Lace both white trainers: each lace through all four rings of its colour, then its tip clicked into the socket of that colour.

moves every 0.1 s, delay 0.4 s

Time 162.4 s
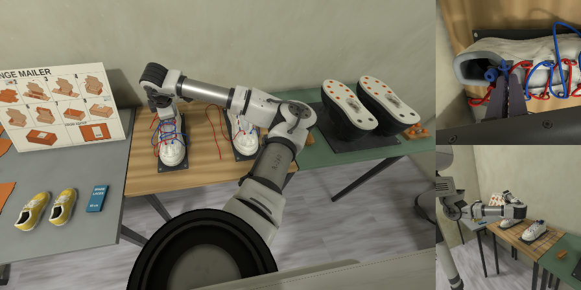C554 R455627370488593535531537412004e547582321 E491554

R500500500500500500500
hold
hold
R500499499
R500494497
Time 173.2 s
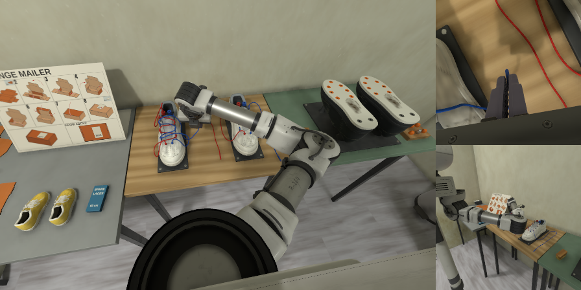C554 R482638372504595531598502483004e561594308 E491554

R480471502485548525500
R477476504489548529500
R473483506493546531500
R469492508498541530500
R468500509502534526500e513544477
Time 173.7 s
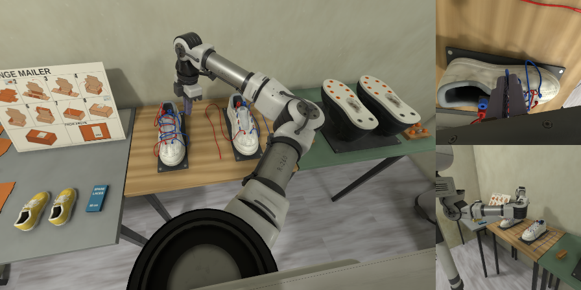C554 R473621372480598490548501413004e549580319 E491554

R476508506503523519500
R486513503503513511500
R495510501
hold
R500501500500500500500
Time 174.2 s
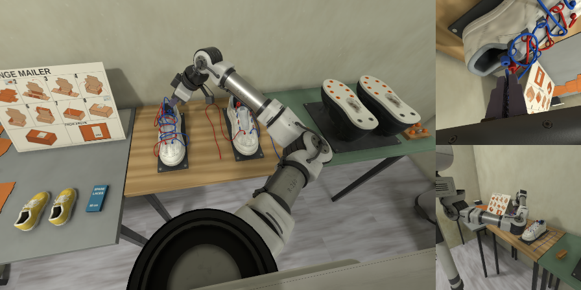C554 R458615376435574516476500403004e558597309 E491554

hold
hold
R501501500501500501500
R501502501501500502500
R500504501
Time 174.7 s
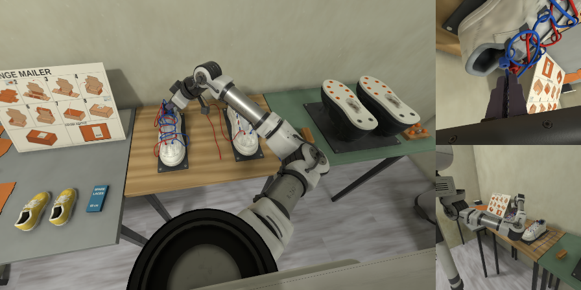C554 R455618376432569522469500405004e559605306 E491554

R500505500
R500505500
R500505500
hold
hold
